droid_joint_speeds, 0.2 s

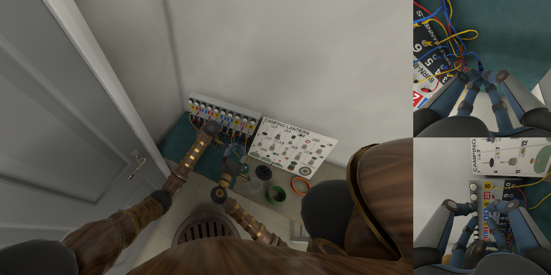R joints -34 -31 -3 123 -91 -73 -47, 477 -267 215, 81 -59 0, 42 57 -71, 36, tips 0 -28 179, 28 0 178, 0 28 179, -28 0 179. L joints -16 21 -30 97 -10 -101 46, 642 -98 118, 40 8 -91, -91 -5 -41, 0, tips 0 11 180, 12 -3 181, -1 -9 180, -10 1 180. Torso joints 470. Base. Head -10 54. Camera 105 -15 905, 57 -10 -81, -18 -98 0

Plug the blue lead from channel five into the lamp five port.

[0.00, 0.00, 0.00, 0.00, 0.00, 0.00, 0.00, 0.82, 0.000, 0.000, 0.000, 0.000, 0.000, 0.000, 0.000, 0.000, 0.000, 0.000, 0.000, 0.000, 0.21, -0.14, 0.01, 0.25, 0.30, 0.30, -0.69, 1.00, 0.000, 0.010, 0.005, 0.010, 0.000, 0.010, 0.000, -0.010, 0.010, -0.011, 0.000, 0.010, 0.000, 0.000, 0.000, 0.00, 0.00, 0.00]
